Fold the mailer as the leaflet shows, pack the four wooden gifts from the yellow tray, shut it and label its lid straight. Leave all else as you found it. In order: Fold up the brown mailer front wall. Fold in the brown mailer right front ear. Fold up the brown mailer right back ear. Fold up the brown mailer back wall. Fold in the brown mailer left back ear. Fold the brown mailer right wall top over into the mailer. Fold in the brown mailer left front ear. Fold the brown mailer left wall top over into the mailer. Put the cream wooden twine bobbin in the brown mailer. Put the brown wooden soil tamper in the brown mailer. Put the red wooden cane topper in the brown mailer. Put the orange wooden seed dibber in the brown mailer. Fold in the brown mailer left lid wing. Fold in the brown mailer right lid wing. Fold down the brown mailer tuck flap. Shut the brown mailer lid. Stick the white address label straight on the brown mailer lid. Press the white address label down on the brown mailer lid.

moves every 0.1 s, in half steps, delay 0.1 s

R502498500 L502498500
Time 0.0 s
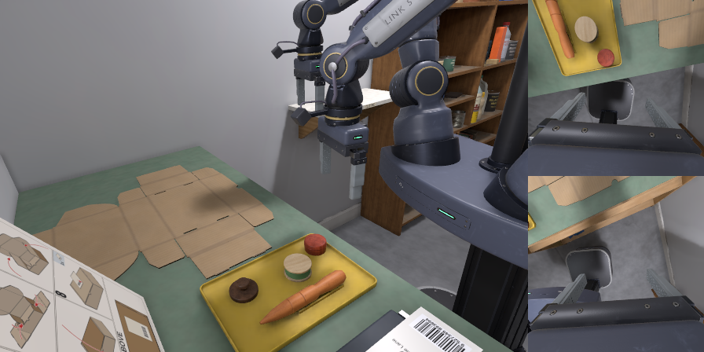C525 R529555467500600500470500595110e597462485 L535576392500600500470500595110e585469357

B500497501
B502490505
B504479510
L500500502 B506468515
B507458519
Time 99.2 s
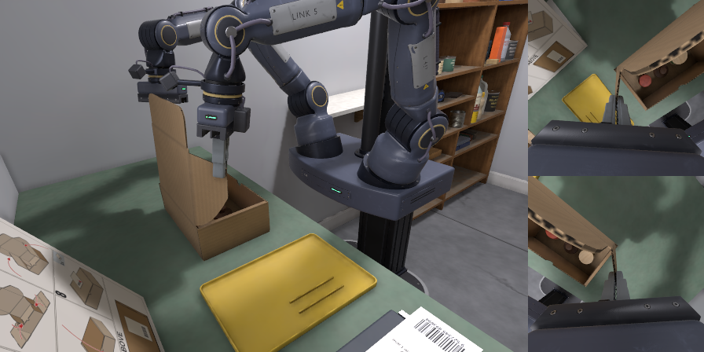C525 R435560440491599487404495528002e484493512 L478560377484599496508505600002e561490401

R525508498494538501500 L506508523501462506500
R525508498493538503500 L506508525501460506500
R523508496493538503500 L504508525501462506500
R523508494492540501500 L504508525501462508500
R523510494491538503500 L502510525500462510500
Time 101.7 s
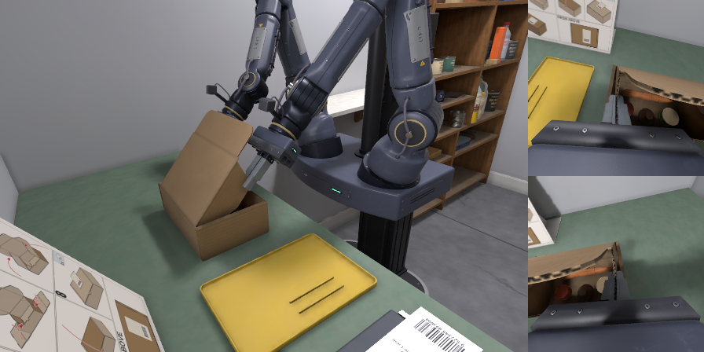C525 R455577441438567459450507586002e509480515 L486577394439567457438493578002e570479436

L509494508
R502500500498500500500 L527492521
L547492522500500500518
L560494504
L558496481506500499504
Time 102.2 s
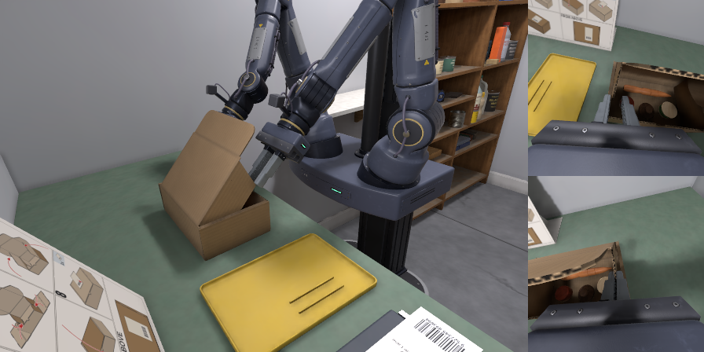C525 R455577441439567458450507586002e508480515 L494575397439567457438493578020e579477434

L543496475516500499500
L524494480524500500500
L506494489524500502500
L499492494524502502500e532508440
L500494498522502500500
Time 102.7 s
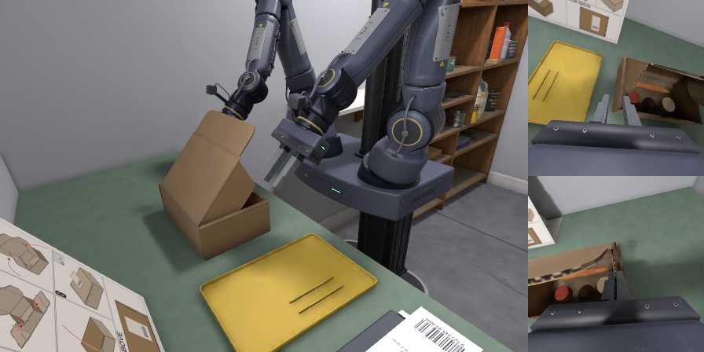C525 R455577441439567458450507586002e508480515 L499575392439573470438479576024e589477425

L502492498522502500505
L502492500524502500500
L500490500526502500507
L500490502531502499500
L500488502535502500500
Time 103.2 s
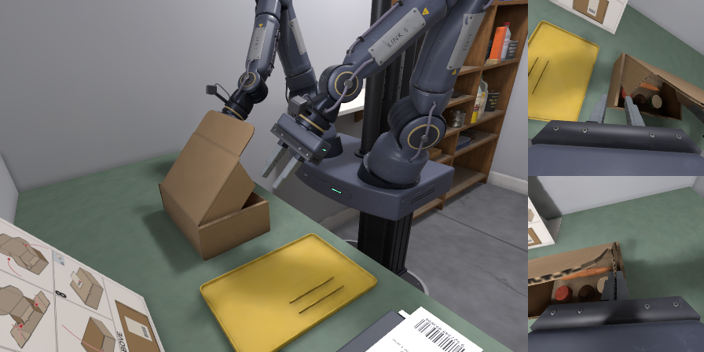C525 R455577440438567458450507586002e508480515 L499573392439578489439462570031e597480412

L498486502538504500500
L498486502540504501505
L498486502540504501500
L498484502538502502500
L498484502538502502500
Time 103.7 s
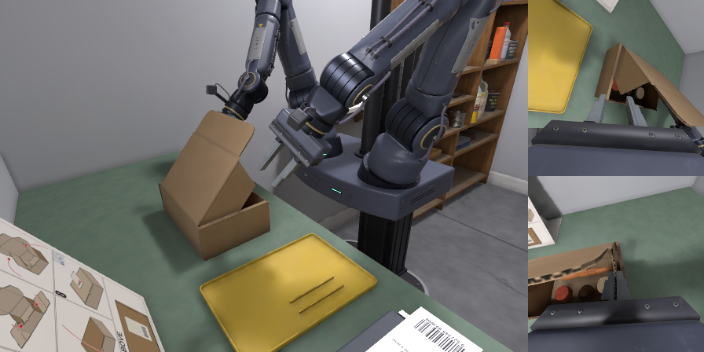C525 R455577440438567458450507586002e508480515 L498569392439577518440440554036e595482407

L498484502538502500504
L498484500538502500500
L498484500536502500500
L500482498538502500500
L500482498538502500505
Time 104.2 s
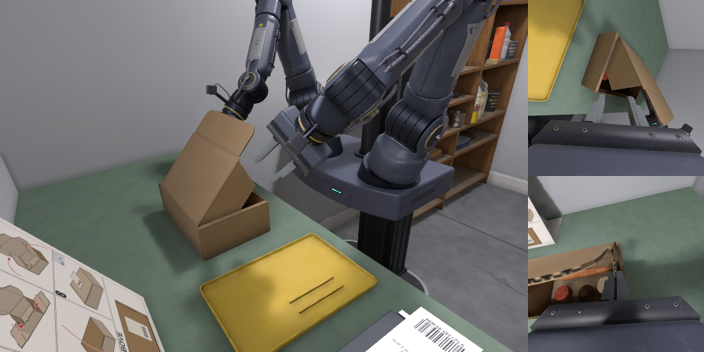C525 R455577440438567458450507586002e509480515 L498565391440566544441426531040e589484401

L498482498538502500500
L498482498538504500500
L498480498538504500500
L498480498538502500504
L498480498538502500500
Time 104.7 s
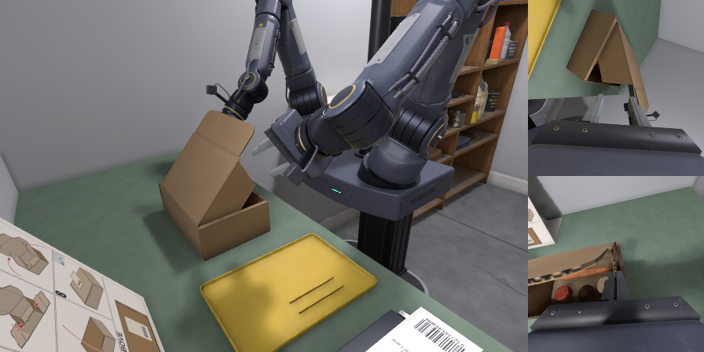C525 R455577440438567458450507586002e509480515 L497560390441548565441419506049e582489394

L500480498538502502500
L500480498536502502500
L499480496536502500505
L499480494538502500500
L499480496538502500500
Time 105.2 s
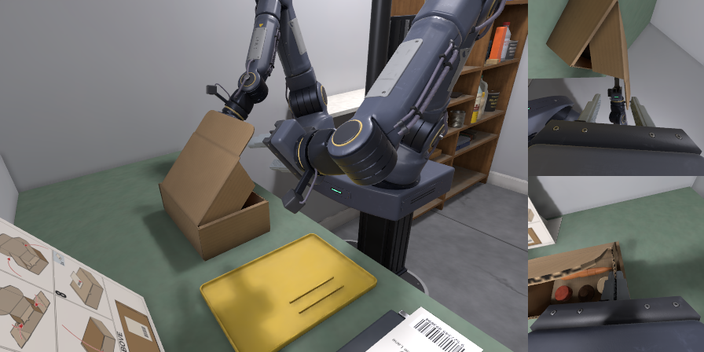C525 R455577440438567458450507586002e509480515 L497555389442523578441422479054e577495385

L496478499538502500500
L491478503538502500500
L482484521528502501500
L468490545516500501496
L462494559
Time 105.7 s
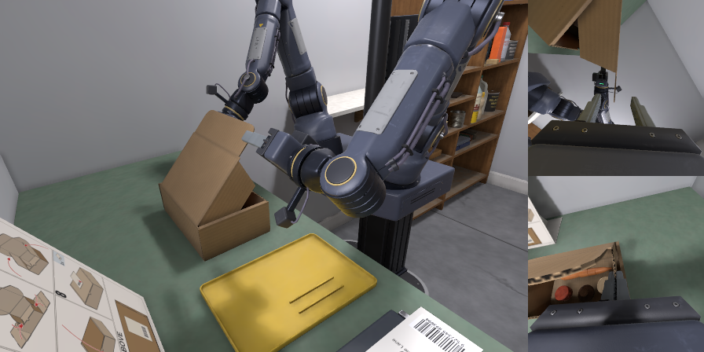C525 R455577440438567459450507586002e509480515 L493551392443501582441430460054e573500381

L465498555e479494515
L475500539500500500500
hold
L499498504
L502498500500500500460
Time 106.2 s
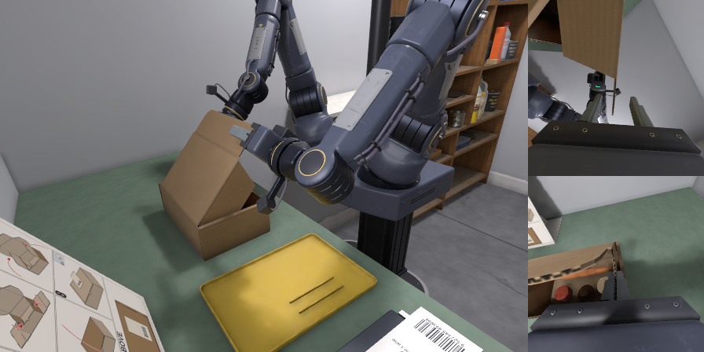C525 R455577440438567458450507586002e509480515 L487551400443500582441431459050e570499383

L502498502500500500460
L502498502500500500464
hold
hold
hold
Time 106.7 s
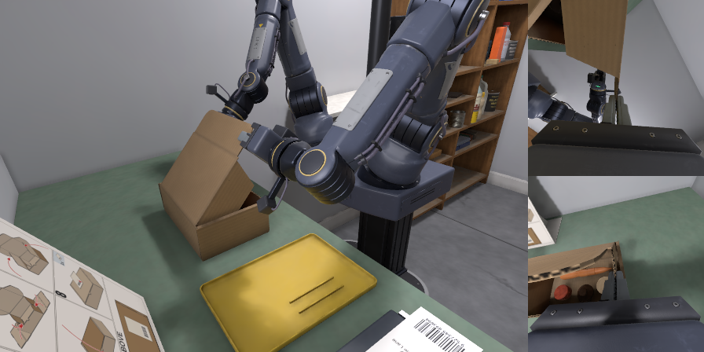C525 R455577440438567459450507586002e509480515 L487551400444500583440431459002e570499383

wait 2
R502498502500500500514
R504496503
R522494514
R538492529500500500516
R528492549
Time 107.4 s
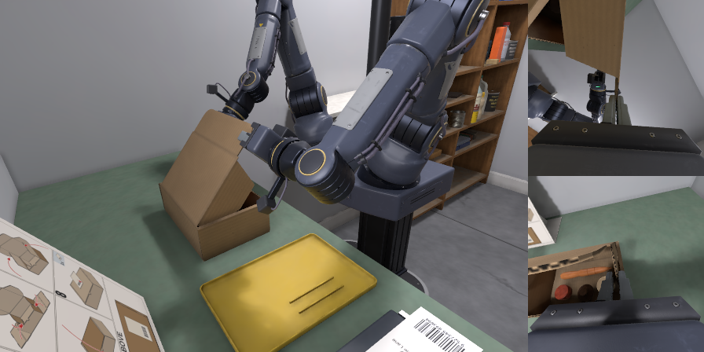C525 R458576443438567459450507586019e510480519 L487551400444500583440431459002e570499383

R503494567500500500505
R472494583502498500500
R454490582506492499506 L502500502498500502500
R461484554510484500500 L502502502495500505500
R477476518514478500500 L504504503494500509500
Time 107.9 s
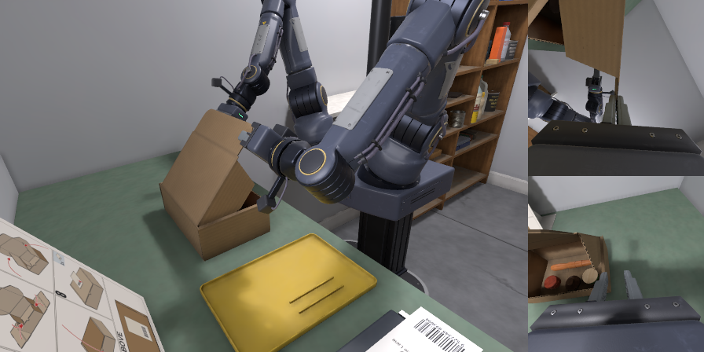C525 R453574460441569458445504583030e514480536 L488551401444500583442429460002e570499383

R486474498516476501506 L506506503491500515500
R489474494516474501500 L506508503487500520500
R489474494516474501506 L505508505484500522500
R489470494518472501500 L507510505484500526500
R489468494520470501506 L507512505481500527500
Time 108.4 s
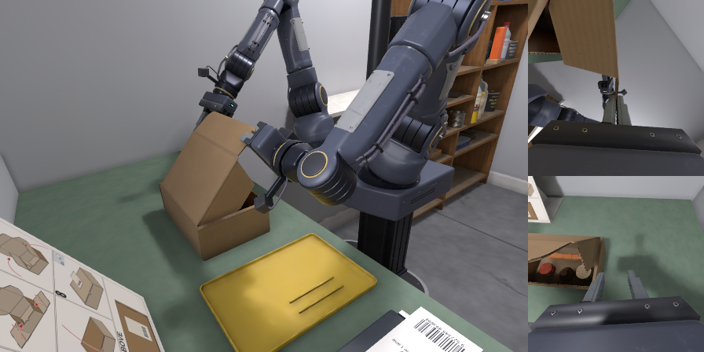C525 R449568459450574456429494570042e515481540 L489553401444500583452418468002e571499382

R489466492520468501500 L507512505479500531500
R489466492520466501506 L505512505478500533500
R489466494522464502500 L505512505478500533500
R487468494522466500506 L505512505478500533500
R489470492522466500500 L506512503478500533500
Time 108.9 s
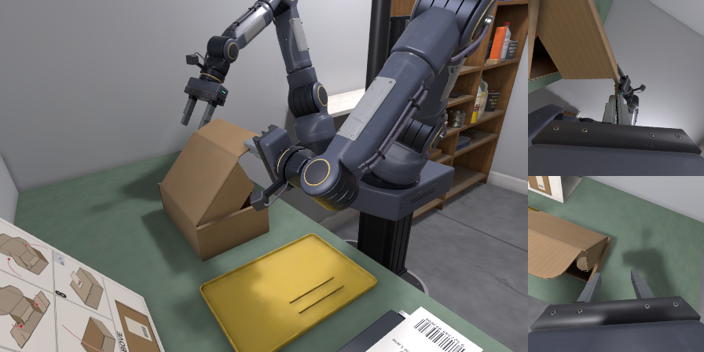C525 R446559458462582458412482545059e514481538 L490556402444500583476404484002e571501381

R494472489520466501505 L506512503478500533500
R507480481520466501500 L506512503478500533500
R521490471520468501506 L504512503479500531500
R531498460520468501500 L502514500479500531500
R536502455520468501505 L502514500479500531500
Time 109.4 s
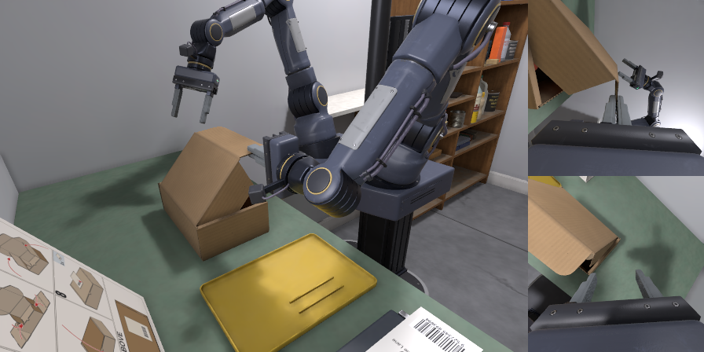C525 R447554452474589464404477513071e509481532 L491560403444500583503400502002e571503379

R540506454522468502500 L500514500478500533500
R540506454520468501505 L500512500478500533500
R542506454520466501500 L500512500478500533500
R540504454520468499505 L500512500479500531500
R540504454520468499500 L498512500479500531500e491510492
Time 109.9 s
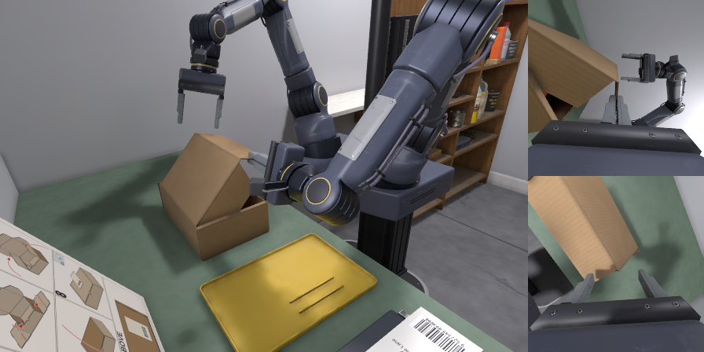C525 R457556440482595475405477480085e505482520 L490564403444500583531407521002e571505376

R538506454520468501505 L498510498479500531500
R540506454520468501500 L496510497479500531500
R543508450520468501500 L496510497481500531500
R544514444516474501500e499514429 L498508500484500526500
R545522436512482500500 L498506500487500520500
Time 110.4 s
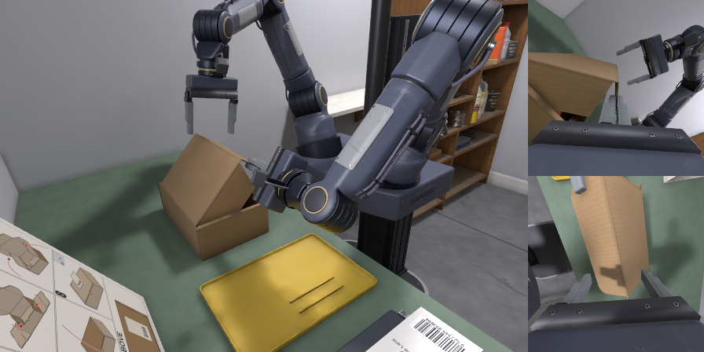C525 R469559425487599490416484448090e502484503 L489567402444500583555425537002e570508374

R543526438
R541528438500496500503 L500500502497500506500
R535526445 L502498502
R530522454
R519516473
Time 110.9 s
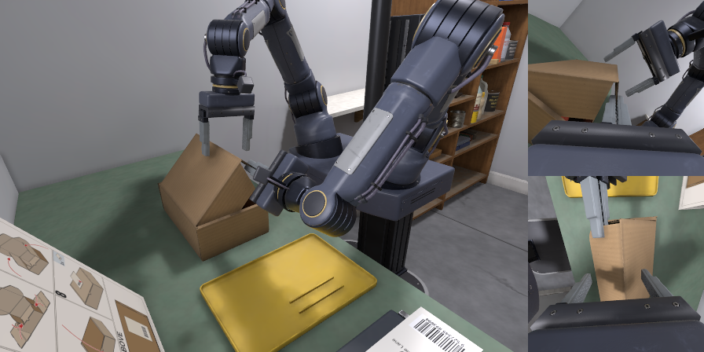C525 R478566410488599492419485444093e503489489 L489567401444500583558429540002e570508374

hold
hold
hold
R502498502
hold
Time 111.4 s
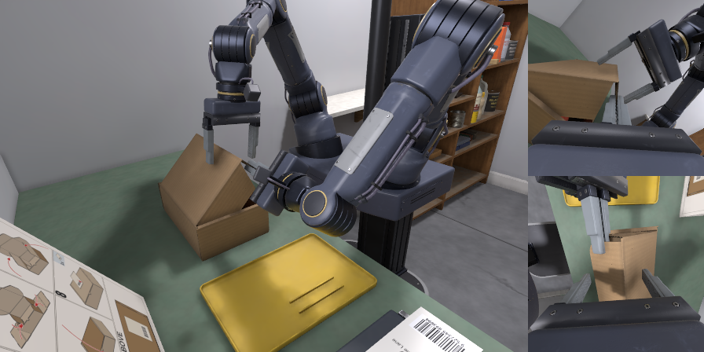C525 R479566408488599491419485444093e503489488 L489567401444500583558429540002e570508374

hold
R500498502
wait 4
R499498504
hold
hold
hold
L500498502500500502520
hold
hold
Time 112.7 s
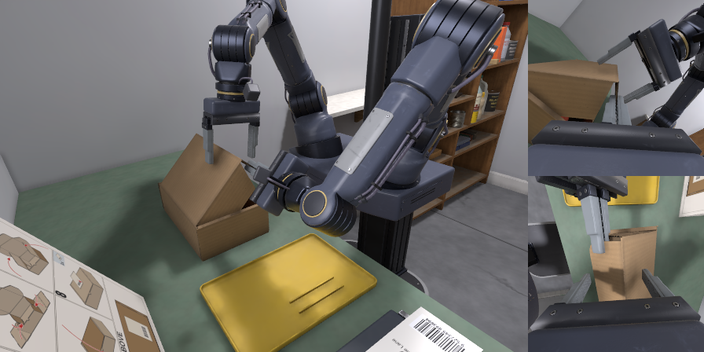C525 R479566408488599491419485444093e503489488 L489567401444500583558429540002e570508374

L502498502
hold
hold
L507500495500500500500
L518500475
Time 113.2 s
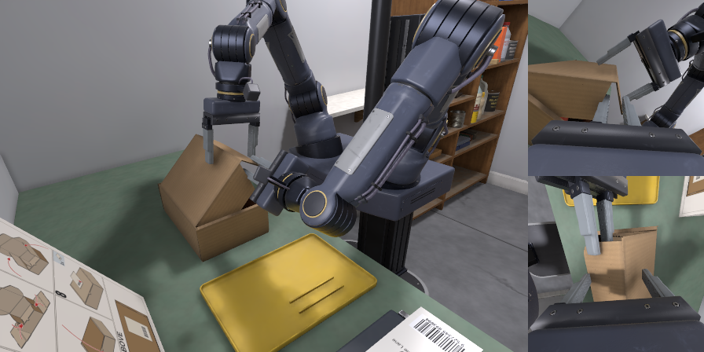C525 R479566408488599491419485444093e503489488 L490567401444500583559429540023e570509374

L528500454498498498500
L528500442497496491500
L515498444495494481504
L491498458494492473500
L470498473491490466506
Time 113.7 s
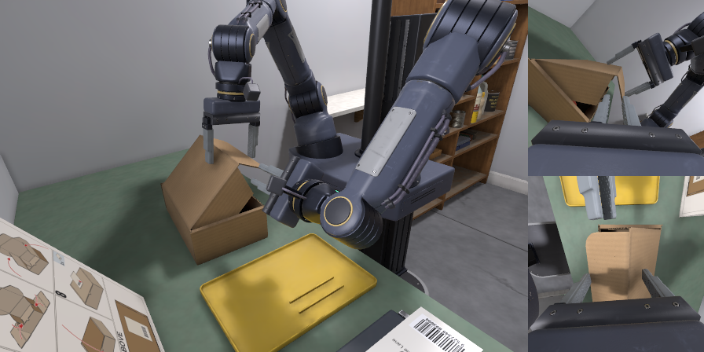C525 R479566408488599492419485444094e503489488 L493567388441509580548424544027e573507374

R500500502 L462498482491490466500
L462498482490488464503
L463500480490488464500
L463498480492488464500
L465498480492488464500
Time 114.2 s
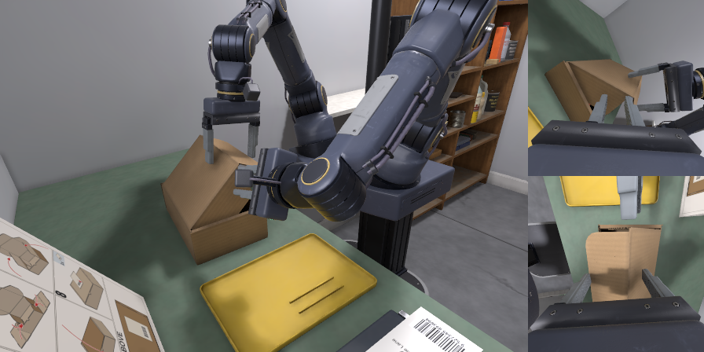C525 R479566408488599492419485444094e503489487 L483567382440535572517417554031e569502380

L465498480490488464505
L465498480490488464500
L465498480492488464500
L467500480491488466500
L462504482491490466506
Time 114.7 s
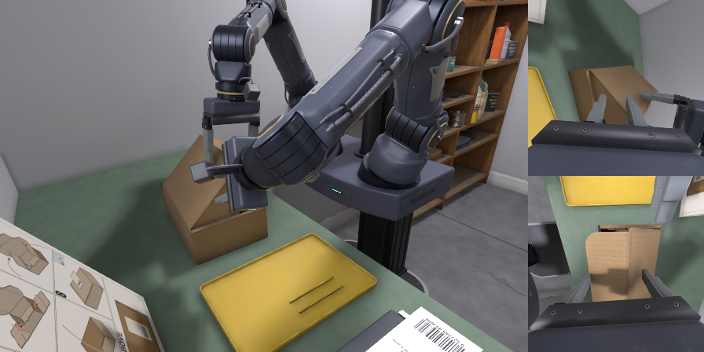C525 R479566408488599492419485444094e503489487 L474568376449559563484422560036e560501385

L453516488491490468500
L446530497493490470503
L440544506493492479500
L439554514496494485503
L440558519496496489500e431552511
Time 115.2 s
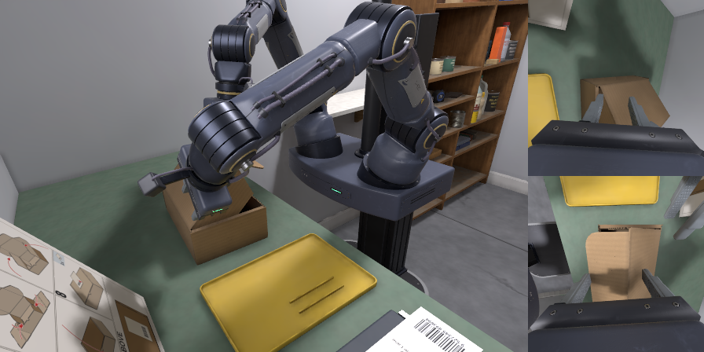C525 R479566408488599492419485444094e503489488 L458578376460573555462432563048e544510388

L444556519497496491500
L452556521497498491500
R500502502499500504497 L470554521497498493500
R496508499495500507500 L494548523
R494514497492500513494 L513538522500498500503
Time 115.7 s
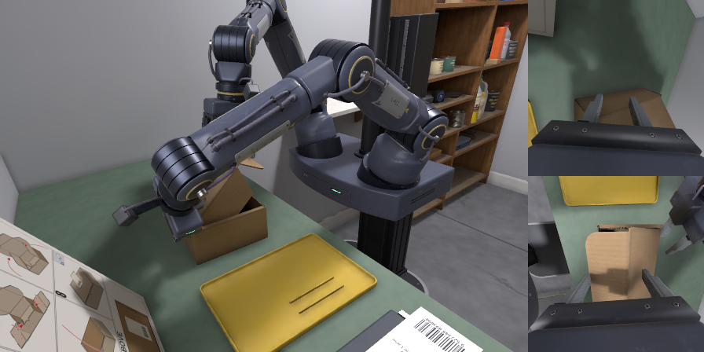C525 R478567408486599491419483444091e504489488 L450591380464577553457436563048e533520390

R494516497490500514500 L519534521
R495518495489500516495 L517530521
R494518497489500516500 L512516514
R496516497487500516493
R496516497487500516500
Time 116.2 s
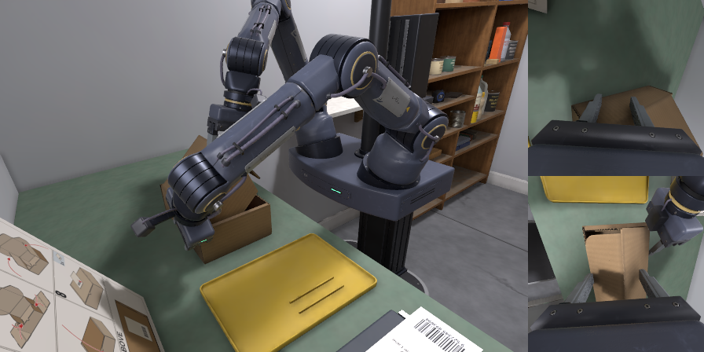C525 R477572407472594481423466447076e507487489 L453597384464576553457436563051e534518390

R494516497487500516493
R494516497489500516500
R498520500492500513497
R504530503497500504500
R509536508503500496500
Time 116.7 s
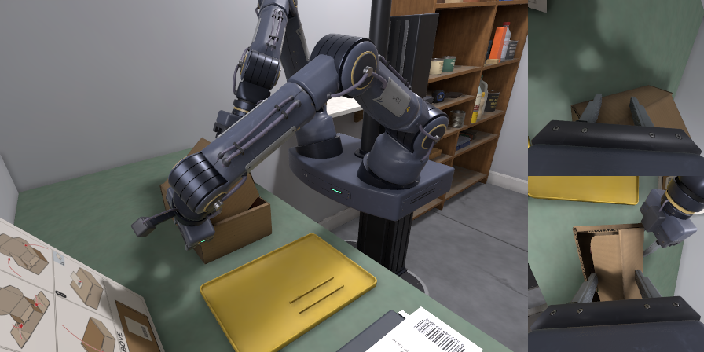C525 R476576407463589475426455449068e511486489 L453597384464576553457435563051e534518390

R511534510506500491500
R513528510508500487509
R513518510510500487500
R513510510510500487516
R511506510510500486500
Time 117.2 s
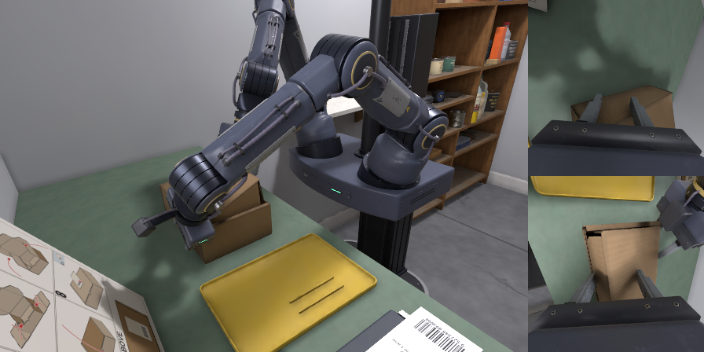C525 R479582408471594481423465447084e508488487 L453597384464576553457435563051e534518390

R511504510510500486505
R513508510510500486500
R513510510510500486504
R513510510510500486500
R511512508510500486500
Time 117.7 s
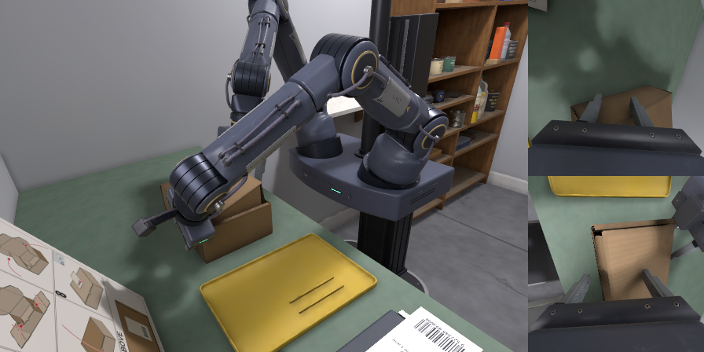C525 R481583410483598489419480445095e504490486 L453597384464576553457435563051e534518390

R509514508510500486500
R507518507510500486500
R507528505508500487500
R505530505508500489500
R504520503
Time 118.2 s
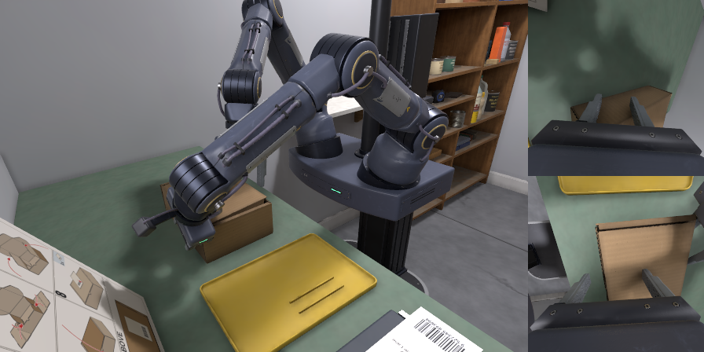C525 R483589411493600496418492444094e500494482 L453597384464576553457435563051e534518390

hold
hold
R502480502 L500480486
R501456504 L503458470
R492430509498500498500 L514428462498500500500
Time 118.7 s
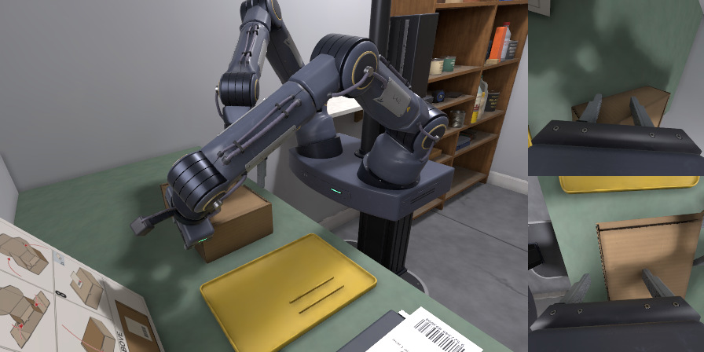C525 R482585411494600496418493444094e500493483 L453593381464576553457435563051e535518390

R480426521498500498500 L528412466496502501497
R455440539497500495500 L551422464488510502500
R438466555495500491500 L569452461479518503500
R425482565493500491500 L580478458475522504500
R424486569493500491500 L581492461473524506497
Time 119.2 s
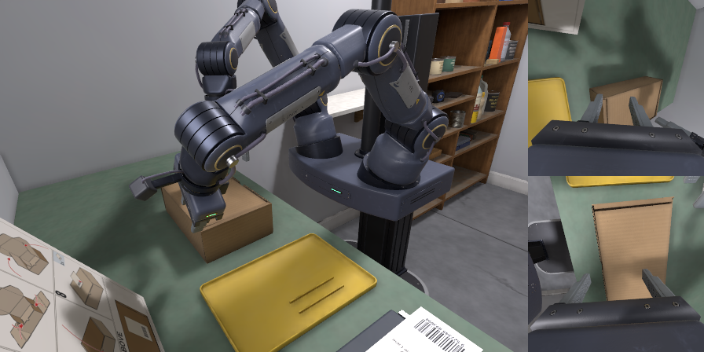C525 R468572423500600492417495444094e495490496 L469578369467583545468445577045e545507390

R422486568493500493500 L584498459471526505500
R422486568493500493500 L584498459471526505500e543462511
R420486570493500491500 L586498457469524505500
R422486570495500491500 L584496459469524505497
R424488567495500493500 L584496459469524503500
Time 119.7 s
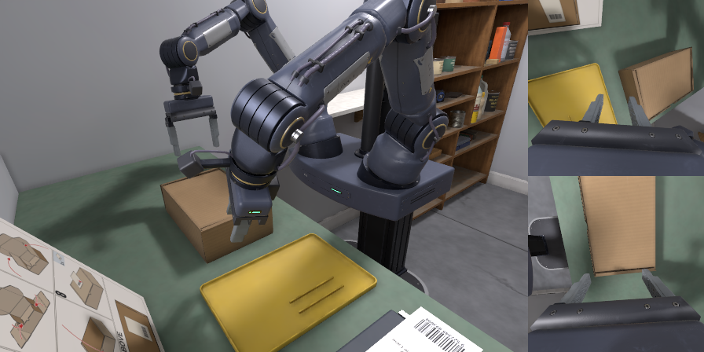C525 R450569439507599487417498444094e489490509 L488577359470591530487465593042e559496392

R429488559493500493500 L582496459471524503500
R441490551495500493500 L584496457471524505500
R457494538497498495500 L582496457471524505496
R481496519 L582496459471524505500
L584496457469526505500
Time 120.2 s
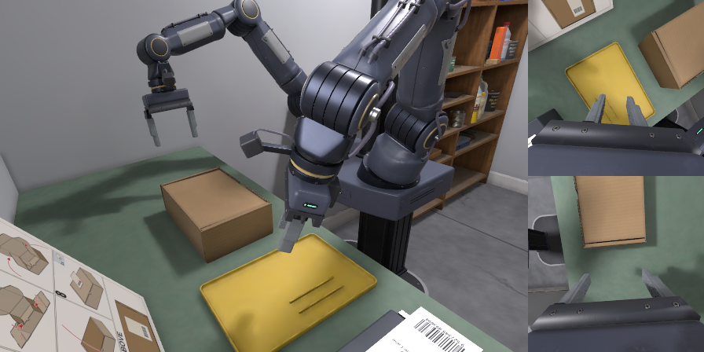C525 R436568451512598483418500443094e484493514 L511577346470595510512493599038e574489395

L582496459471524505500
L580496458471524503497
L580496458471524503500
R500500502 L580494458471524505500
L580494458471524505500
